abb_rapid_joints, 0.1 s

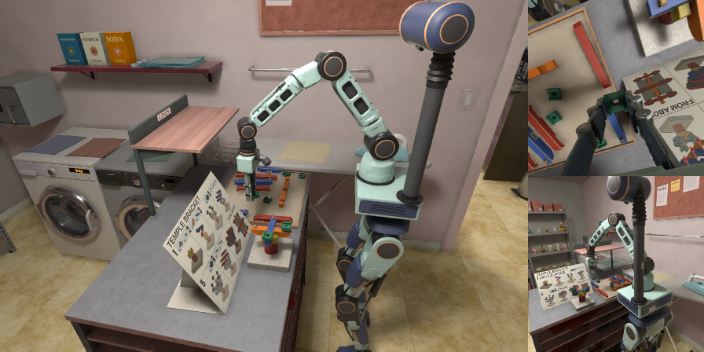R joints -13 31 7 99 -5 50 26, 507 161 159, 0 0 -100, 6 100 0, 31. Torso joints 431. Base. Camera 182 1160 844, 22 -84 -50, -97 -24 -3
MoveAbsJ [-13.1,30.9,7.5,99.3,-5.3,50.0,26.4], vmax, fine, tool0;
g_MoveTo 30.8;
Set_torso [430.9];
Set_base [0.0,0.0,0.0];

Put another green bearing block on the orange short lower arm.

MoveAbsJ [-19.0,29.8,9.0,98.3,-5.4,52.2,31.1], vmax, fine, tool0;
g_MoveTo 22.1;
